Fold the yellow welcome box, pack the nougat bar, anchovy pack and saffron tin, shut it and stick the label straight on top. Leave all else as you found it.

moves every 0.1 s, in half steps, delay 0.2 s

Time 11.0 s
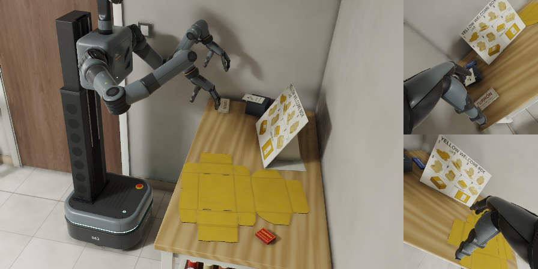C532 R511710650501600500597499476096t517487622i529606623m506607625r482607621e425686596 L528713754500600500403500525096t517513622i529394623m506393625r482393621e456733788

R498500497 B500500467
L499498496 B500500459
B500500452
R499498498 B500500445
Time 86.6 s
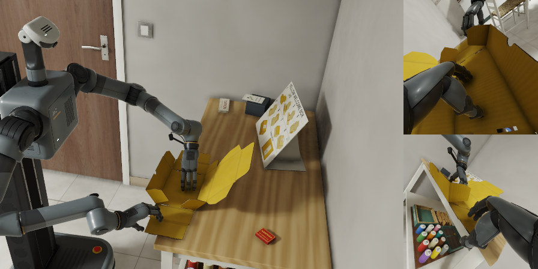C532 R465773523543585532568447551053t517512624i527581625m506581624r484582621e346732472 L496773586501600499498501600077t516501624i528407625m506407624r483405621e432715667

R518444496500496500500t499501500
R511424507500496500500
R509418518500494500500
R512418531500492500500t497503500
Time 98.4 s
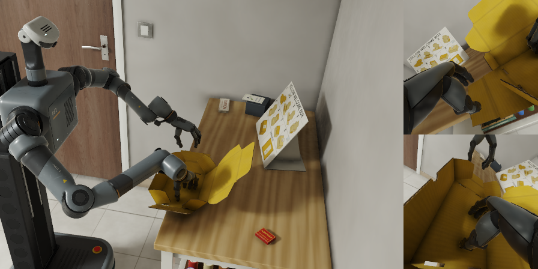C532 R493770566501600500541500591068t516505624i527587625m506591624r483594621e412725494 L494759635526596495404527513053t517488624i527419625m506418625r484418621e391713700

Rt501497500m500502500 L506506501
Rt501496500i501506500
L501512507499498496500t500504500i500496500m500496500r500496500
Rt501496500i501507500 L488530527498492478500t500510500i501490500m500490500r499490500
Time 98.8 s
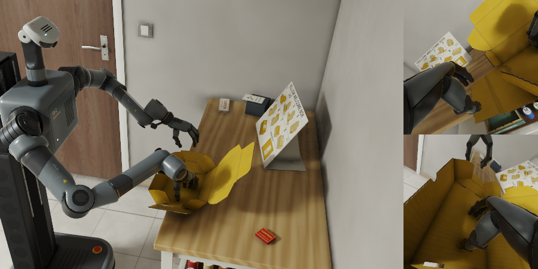C532 R493770566501600500541500591069t516505624i527587625m506594624r483594621e412725494 L494760636528596496405528513053t517488624i527419625m506418625r484418621e391713700

Rt501496500 L480552539496490470500t500513500i501487500m500488500r499487500
L487568528497492480500r499491500
L504568512498496491500
L527550499
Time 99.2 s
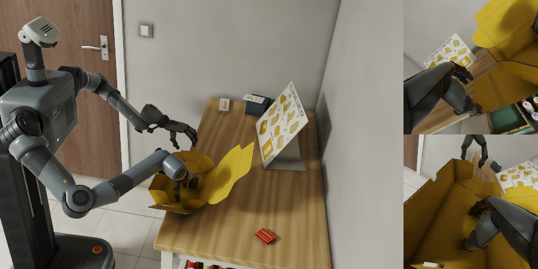C532 R493770566501600500541499591070t516504624i527587625m506594624r483594621e412726494 L491767641541591496409542508074t517498624i528408625m506408625r483407621e377725697

Rt501496500 L541522493
L540496496
L529472498500498497500
Rt501496500 L515440496499496493500e511482511
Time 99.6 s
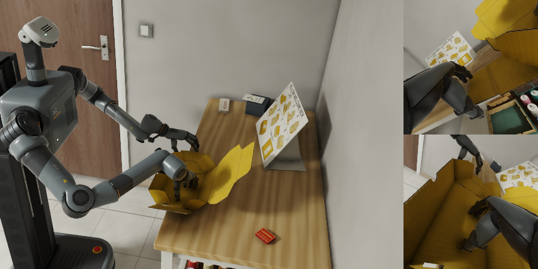C532 R493770567501600500541500591071t516504624i527590625m506594624r483594621e412725494 L497774641544590496410544507081t516503623i528406625m506406625r483406621e380730693

L503420490501492489500t500496501e503482513
L495414481500484484500e498504497
L491416472501476482500t500495501e501526479
L488420461501466482500t500494501e518546458
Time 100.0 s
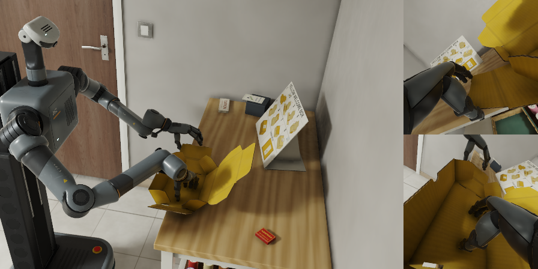C532 R493770567501600500541500591072t516503624i528591625m506594624r483594621e412725494 L498758639551586499414551501082t517504623i528406625m506406625r483406621e381728694

L486430450500458484500t501494501
L484446434503456490500
L484474428502462496500t502495501
L490514439502476499500t502495501
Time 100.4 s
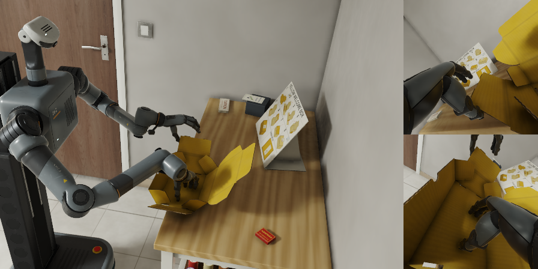C532 R493770567501600500541500591072t516503624i528591625m506594624r483594621e412725494 L495744632559580513422560482080t516502623i528406625m506406625r483406621e388740681

L488548459500488500500
L474560480500494500500t503498500e480512490
L458558495t504499500e463506508
L444548500t503501500e451502516
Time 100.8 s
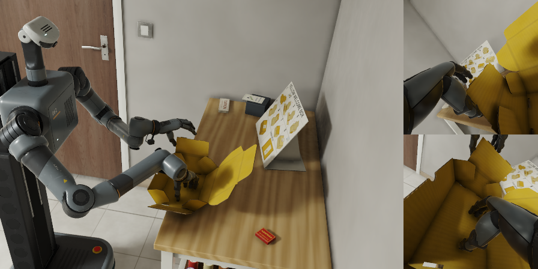C532 R493770567501600500541500591072t516504624i528591625m506594624r483594621e412725494 L491747621557579523427562471075t515498624i528406625m506406625r483405621e390746672

L443534492t501503500e455504510
L450524476t499504500e471508495
L465516462i500501500e490514480
L481508454e505516468
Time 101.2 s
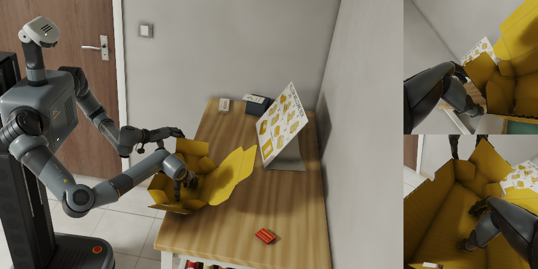C532 R493770567501600500541500591072t516504624i528591625m506594624r483594621e412725494 L478756620557579523427562470077t518499624i528405625m506406625r483405621e381747673

L495504458i500501500e511514469
L501502476e508508481
L504504492e503502495
hold
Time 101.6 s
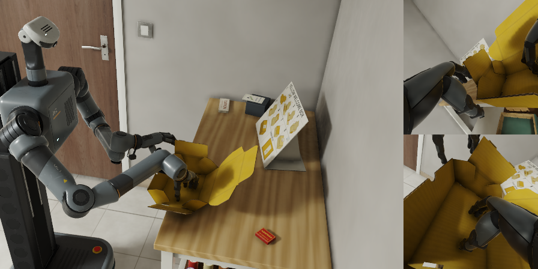C532 R493770567501600500541500591072t516504624i528591625m506594624r483594621e412725494 L474757611558578523428562470079t518501624i528405625m506406625r483405621e382749668

hold
L518502496
L531500491
L537498489
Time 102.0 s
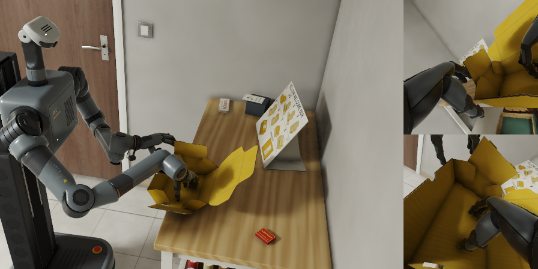C532 R493770567501600500541500591072t516504624i528591625m506594624r483594621e412725494 L474757611557578523427562470079t518501624i528406625m506406625r483405621e383749668

L535496490
L534498488r500501500
L532498482t500494501i500503501m500502500r501506500
L521498471t500489501i500506500m500503499
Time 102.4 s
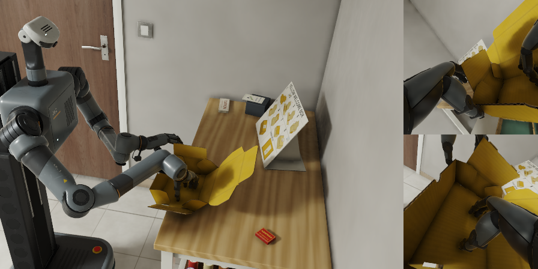C532 R493770567501600500541500591073t516504624i528591625m506594624r483594621e412725494 L482756608557579523427562470080t516502624i528406625m506406625r483406621e388750664

L509500463498502501500t502485501i499508500m500504499
L505502468495510507500t503488501i500506500m500503500e509498495
L510502480490520513500t504493500m500503500r500503500
L517504486483532521500t504498500i500502500r500504500
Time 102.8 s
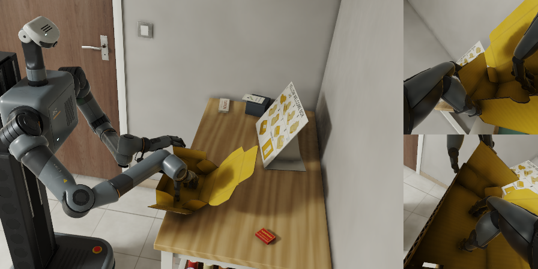C532 R493770567501600500541500591073t516503624i528591625m506594624r483594621e412725494 L483755603556581519424559472066t514493625i527413625m506410624r484411621e391750661

L521508488479540525500t504501500i500500499m500501500
L521508491479542525500t504502500i500499500m500499500
L520510490480538523500t504501500i500499500e505478545
L517516489485526522500t504500500e514482527
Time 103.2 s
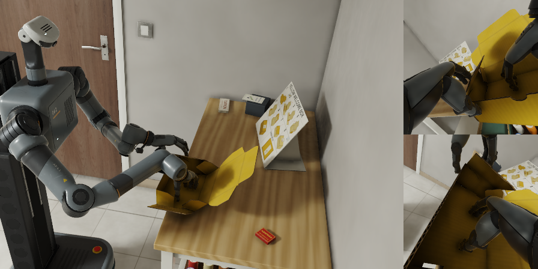C532 R493770567501600500541500591074t515502624i528591625m506594624r483594621e412725494 L485756601545589496411544485069t515497624i527411624m506411624r484415621e390747669

L514520492493512521500t502499500i500501500
L509518495498504514500m500499500
L508518497499502508500t501498500
hold
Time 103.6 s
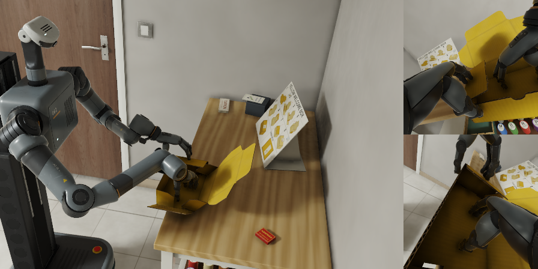C532 R493770567501600500541500591074t515503624i528592625m506594624r483594621e412725494 L487756600533593485406533493074t516500624i528410624m506410624r484415621e392745672

Lt501499500
R497530492t502504500i500494500m500494501r501489500 Li500500501
R497512492t502516500i499488500m500490500
R498486491t503530497i498480499m500486499
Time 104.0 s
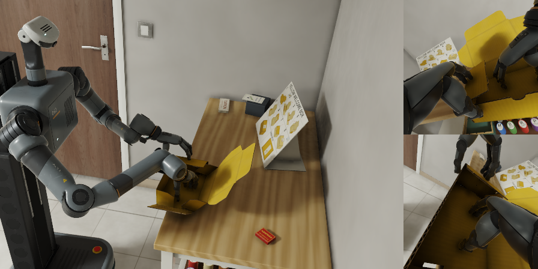C532 R493770567501600499541500591073t515504624i528591625m506594624r484589621e412725494 L487757600533593484406533493075t516501623i528409625m506410624r484415621e392745672

R500452484501494502500t504538493i498477498m500485499 Li500501500
R501420482500488500500t503533490i498478496m500485498r500494500
R497410477500484500500t503524491i498481495m500483498r501491500
R498428478501486502500t498479505i501508501m500500501r500496500
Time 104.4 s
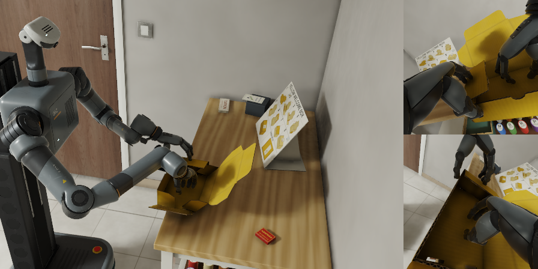C532 R492758563501600500536500593008t519544617i525563622m506574623r484581621e413722491 L487757600533593484406532494076t516500623i528408625m506408624r484415621e392745672

R501466489t498475508i501511503m500502502r501492500
Rt498474507i501513503m500505502r500498500
hold
R503502500500500500500 L503502500500500500500
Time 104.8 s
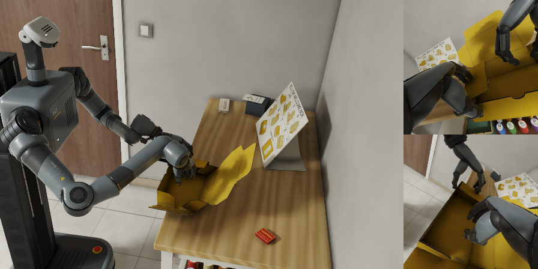C532 R491751561500600500531500595032t517524623i526572624m506574624r485574621e414718489 L487757600533593484406532494075t516500623i528408625m506408624r484415621e392745672

hold
Ri500501500
hold
hold
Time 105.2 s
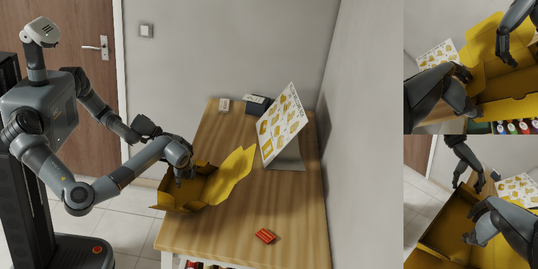C532 R492751561500600500531500595038t517519624i526574625m506574625r485575621e414718489 L488756600534593484406533493075t516500623i528408625m506409624r484415621e392745672

R500494497500498500500 L497514500502500506500
R501484489500494503500 L494522499502500509500
R511464466501486507500 L494522499
R524456443501476512500 Lt500501500i500500501m500498500r499491500
R539470426501472517500 Lt500502500m500498501r499490500
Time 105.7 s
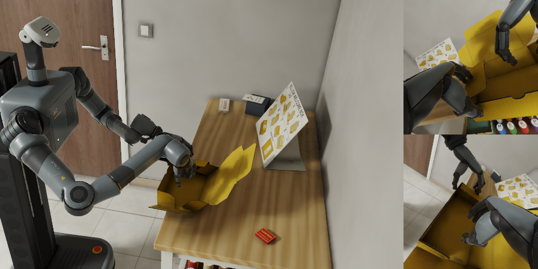C532 R491748559499600500528500596039t517519624i526574625m506574625r485575621e416715488 L487757600533593484405532494077t517499623i528405624m506407624r484415621e392745672

R545494421500470520500 L500520500
R541520432501474517500
R532538450501478514500 Li500503500
R518548471499486508500 Li500504500m500501501
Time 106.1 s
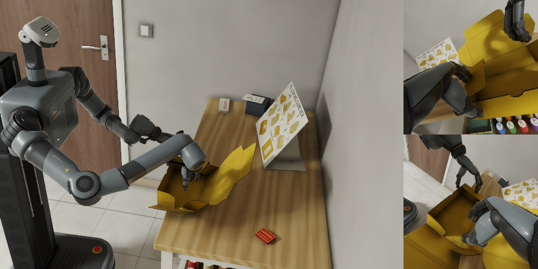C532 R500744542486599501505500600039t517519624i526574625m506574625r485575621e424706495 L487757600533593484406532493081t516501623i528403625m506404624r483405621e392745672

R507550489500494503500
R502548496498498501500
R502542499497498500500 Li500504500m500502501
R503526500499498498500 Li500505501
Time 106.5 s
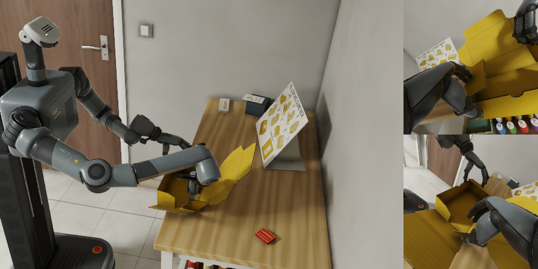C532 R501752539482598500498499600039t517519624i526574625m506574625r485575621e428705502 L487757600533593484406532493081t516501623i528404624m506404624r483405621e392745672

R503512500
Li499505501
Lm500502501
Li499506501m500503501
